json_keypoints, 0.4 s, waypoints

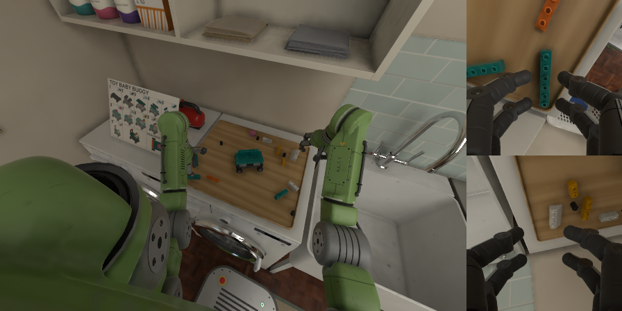R 653 -43 167, 41 11 -91, 7 99 15, 44, tips 18 -30 146, 18 30 146, -18 30 146, -18 -30 146. L 401 402 71, 0 0 -100, -91 -42 0, 28, tips 18 22 146, 18 -22 147, -18 -22 146, -18 22 147. Base. Camera 102 56 682, 58 26 -77, 43 -90 1
{"right": {"points": [604.0, -56.3, 275.9, 650.9, -74.4, 162.3, 655.5, -11.3, 172.2], "thumb": [18.4, -30.2, 146.3], "index": [18.4, 29.8, 146.3], "middle": [-18.4, 29.8, 146.3], "ring": [-18.4, -29.8, 146.3]}, "left": {"points": [401.5, 401.6, 190.9, 379.8, 391.4, 70.9, 423.2, 411.7, 70.9], "thumb": [18.5, 22.2, 146.4], "index": [18.4, -21.7, 146.8], "middle": [-18.4, -22.0, 146.4], "ring": [-18.4, 21.9, 146.5]}, "base": [0.0, 0.0, 0.000]}

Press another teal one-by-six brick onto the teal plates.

{"right": {"points": [604.5, -56.2, 275.7, 651.3, -74.6, 162.1, 655.9, -11.1, 172.0], "thumb": [18.4, -30.4, 146.4], "index": [18.4, 30.7, 146.1], "middle": [-18.4, 30.7, 146.1], "ring": [-18.4, -30.7, 146.1]}, "left": {"points": [401.5, 401.6, 189.0, 379.6, 391.3, 69.0, 423.2, 411.7, 69.0], "thumb": [18.5, 21.5, 146.7], "index": [18.4, -22.0, 146.8], "middle": [-18.4, -22.6, 146.9], "ring": [-18.4, 22.5, 147.0]}}
